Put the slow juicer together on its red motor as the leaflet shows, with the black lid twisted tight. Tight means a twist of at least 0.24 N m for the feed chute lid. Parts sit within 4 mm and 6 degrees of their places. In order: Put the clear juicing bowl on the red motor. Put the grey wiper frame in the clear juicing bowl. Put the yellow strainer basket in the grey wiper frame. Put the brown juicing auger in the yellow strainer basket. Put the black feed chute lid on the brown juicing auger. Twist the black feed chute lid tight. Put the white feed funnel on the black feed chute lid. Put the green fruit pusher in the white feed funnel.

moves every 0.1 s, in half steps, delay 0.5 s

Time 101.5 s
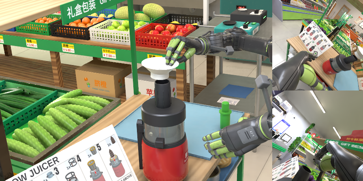C523 R524623583434551445460414468000t515540624i524550626m507550625r490542556l478542551e597638685 L552641497494545589591467523096t515512623i521394624m504394625r487393622l472396602e611678444

R502510500
hold
R504500501
R502500500
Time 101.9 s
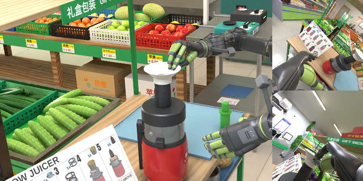C523 R526628583436554445456416468000t515540624i524550626m507550625r490542556l478542551e598639686 L552641497494545589591467523096t515512623i521394624m504394625r487393622l472396602e611678444

Rt507540476m497478485r499501499
Rt505531484i495482491m498483489
Rt501511496i498494498m499494497r500500499
R503498503t500499500i500501500m500501500r501499500
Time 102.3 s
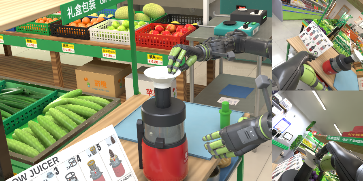C523 R526630583436554445457416468000t515540624i524550626m507550625r490542556l478542551e599641686 L552641497494545589591467523096t515512623i521394624m504394625r487393622l472396602e611678444

Rt500497500i501504500m501503500
R505496503t500496500i501507501m500505500
R509490506t500485500i501523500m500519500r500499502l500499504
R517480514t501471499i502536497m500524500r499499506l500499503
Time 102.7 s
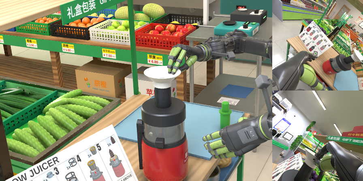C523 R526630583436554445457416469000t515540624i523550626m506550625r490543556l478542551e599642686 L552641497494545589591467523096t515512623i521394624m504394625r487393622l472396602e611678444

R534468530500500498500t500473500i500529498m500527500r499499505l501498506
R550460550499500496500t500484500i499518499m500519500l500499503
R560466569495502487500i499505501r500500502l500500503
R564478578493504478500r500500502l500500502
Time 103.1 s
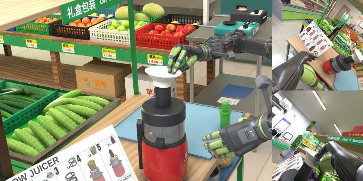C523 R526630583436554445456416468001t514536624i523551626m507553625r491542556l478542551e599641686 L551641497494545589591467523096t515512623i521394624m504394625r487393622l472396602e611678444

R558490577491504475500
R552500571491504477500r500500502
R546506568491504477500r500500502l501500501
R547508566493504478500r500500502
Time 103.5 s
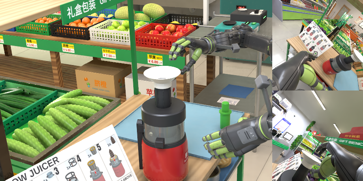C523 R532625590437555445455417468060t515508624i524585625m507581626r490541561l478540556e608635690 L551641497494545589591467523096t515512623i521394624m504394625r487393622l472396602e611678444

R549514566493504476500r500500502
R552526569492504473500l500500501e597518481 Le500498500
R553540572490504471500
R552552569488504471500
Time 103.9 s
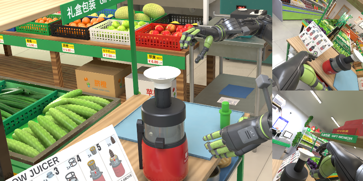C523 R544623606444562445441424474063t515508624i524586626m507586625r490541564l478540558e634630695 L552641498494545589591467523096t515512623i521394624m504394625r487393622l472396602e611678444

R547564564489504469500
R544572559491504469500e556532470
R539578556491504469500
R536584551491504469500
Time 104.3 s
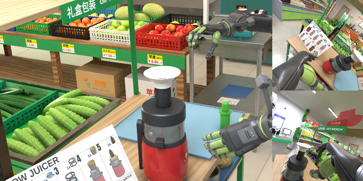C523 R555627621454568443427435481062t515508624i524585626m507586625r490540566l479540559e655632693 L552641498494545589591467523096t515512623i521394624m504394625r487393622l472396602e611678444

R532588548493506470500
R531590544492506472500
R530592542492504472500
R530592542492504472500
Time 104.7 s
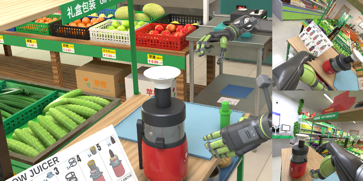C523 R565641635467572439414451488062t515508624i524585626m507586625r490540566l478540560e672638686 L552641498494545589591467523096t515512623i521394624m504394625r487393622l472396602e611678444

R527592543494506472500
R526586539494506474500
R523578534493504476500
R519556525496502481500
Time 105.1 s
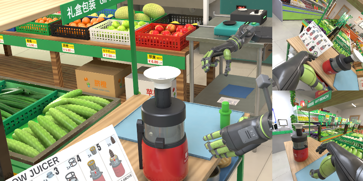C523 R573659645481573435405470495062t515508624i524585626m507586625r490540566l478540560e680640682 L552641498494545589591467523096t515512623i521394624m504394625r487393622l472396602e611678444

R511532515499502487500
R505516507
R502508502
hold
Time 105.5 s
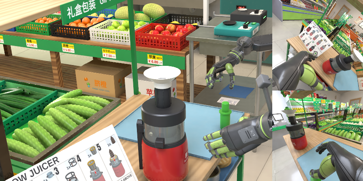C523 R579679654493572431401490499062t515508624i524585626m507586625r490540566l478540560e681638681 L552641498494545589591467523096t515512623i521394624m504394625r487393622l472396602e611678444

hold
hold
hold
hold
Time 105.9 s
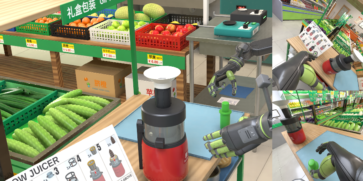C523 R582687658499571429400500501062t515508624i524585626m507586625r490540566l478540560e679637682 L552641498494545589591467523096t515512623i521394624m504394625r487393622l472396602e611678444

hold
hold
R498500500
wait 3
R501506496t500505500i500496500m500495500
R500514492
R499520485t500505500i500496500m500495500
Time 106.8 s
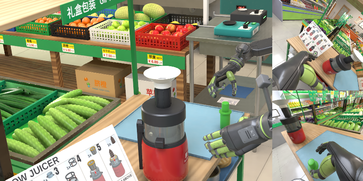C523 R582688658499571429400500501062t515508624i524585626m507586625r490540566l478540560e679637682 L552641498494545589591467523096t515512623i521394624m504394625r487393622l472396602e611678444

R501524480t500504500i500495500m500495500
R501524478t500504500i500495500m500495500
R501522478t500504500i500495500m500495500
R501518480t500504500i500494500m500495500
R500512484t500504500i500494500m500495500
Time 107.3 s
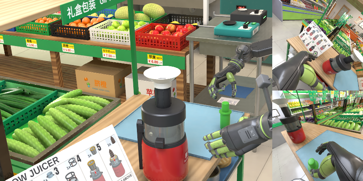C523 R582690657499571429400500501055t515512624i524582626m507581626r490540566l478540560e679638683 L552641498494545589591467523096t515512623i521394624m504394625r487393622l472396602e611678444

R498506491t500504500i500494500m500495500
Rt500504500i500494500m500494500
Rt500504500i500494500m500494500
Rt500505500i500494500m500494500
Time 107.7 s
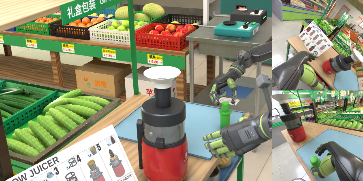C523 R583695653499571429400500501046t515516624i523577626m506576626r490540566l478540560e678638683 L552641498494545589591467523096t515512623i521394624m504394625r487393622l472396602e611678444

Rt500505500i500494500m500494500
Rt500505500i500494500m500494500
Rt500500499i500494500m500499500
Rt500505499i500498499m500497499
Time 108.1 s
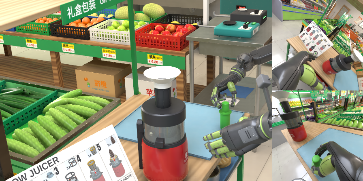C523 R582697651499571429400500501035t515520624i523570626m506570626r490540566l478540560e678638683 L552641498494545589591467523096t515512623i521394624m504394625r487393622l472396602e611678444

Rt501511497i499497498m500495497r500500498l500500498
Rt502517497i499495498m499493497r500500497
R500496500t502517496i499494498m499493497l501500497
R500484500i499493498m499492497r500500497
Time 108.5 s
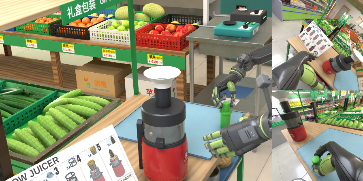C523 R582696651499571429400499501026t515523625i524563626m507565626r490540566l478540560e678638683 L552641498494545589591467523096t515512623i521394624m504394625r487393622l472396602e611678444

R500466498r500500497l501501498e508500494
R500438498t501515497l501500498
R498410498r500500497l500500498
R495394495
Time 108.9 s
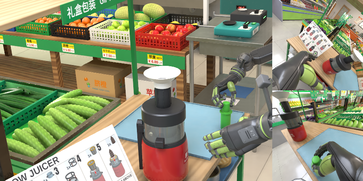C523 R582696651499571429400499501024t515525624i524563625m506564626r490540564l478540558e678638683 L552641498494545589591467523096t515512623i521394624m504394625r487393622l472396602e611678444

R490388490r500501497l500500498
R485386484
R481388477498498502500t500515496r500501497l500501498e481496512
R472392469e470498522
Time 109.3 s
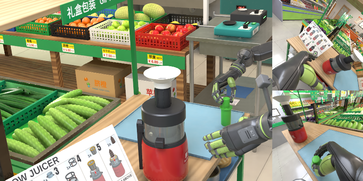C523 R583689651499571429400499501023t515525624i524563625m506564626r490540561l479540556e680637682 L552641498494545589591467523096t515512623i521394624m504394625r487393622l472396602e611678444

R467394466e454492531
R460400458498500500500r500501499l500501499e441490536
R456404451
R451410446
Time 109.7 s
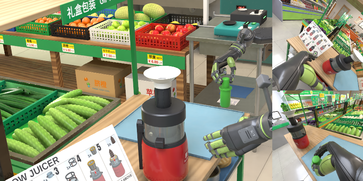C523 R581666649499572430400500501023t515525625i524563625m506564626r490541558l479540553e681633681 L552641498494545589591467523096t515512623i521394624m504394625r487393622l472396602e611678444

R448418441498500500500
R443422436
R441426433498500500500
R441428433
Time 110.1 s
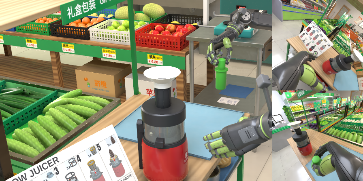C523 R575644642499571430400500501023t515525624i524562625m506564626r490541557l478541552e672631687 L552641498494545589591467523096t515512623i521394624m504394625r487393622l472396602e611678445

R441428433
R442428431
R442430431
R444430432
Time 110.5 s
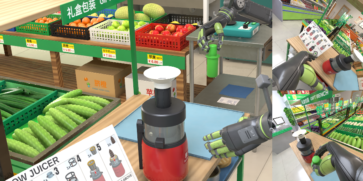C523 R564627629499571430400500501023t515525624i524562625m506564626r490542556l478542551e649629694 L552641498494545589591467523096t515512623i521394624m504394625r487393622l472396602e611678445

R442430431500500500500e399448448
R440436429
R439442427
R435454426
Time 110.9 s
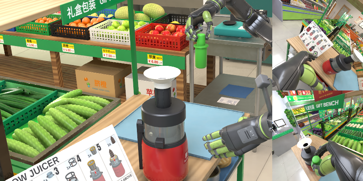C523 R551611615499571430400500501023t515525624i524562625m506564626r490542556l478542551e618625693 L552641498494545589591467523096t515512623i521394624m504394625r487393622l472396602e611678445

R433470423
R434496428
R443518436
R462528459
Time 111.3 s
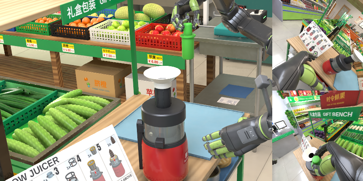C523 R536596598500571430400500501023t515525624i524562625m506564626r490542556l478542551e590612678 L551641498494545589591467523096t515512623i521394624m504394625r487393622l472396602e610678444

R482522480e490506491
R495512495
R500504500
R502502502
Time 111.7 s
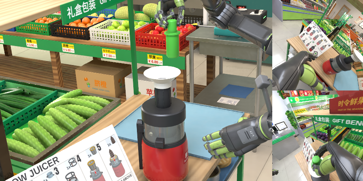C523 R521592581500571430400500501023t515525624i524562625m506564626r490542556l478542551e578607665 L551641497494545589591467523096t515512623i521394624m504394625r487393622l472396602e611678444

hold
hold
hold
hold
